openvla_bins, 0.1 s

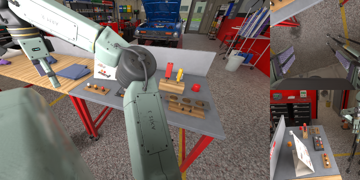R -314 -38 390, 0 80 60, 73 41 -54, 120. Base. Head 43 37. Camera 523, 0 -80 -60

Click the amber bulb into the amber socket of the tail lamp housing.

128 128 128 128 128 128 255 144 135 135 128 128
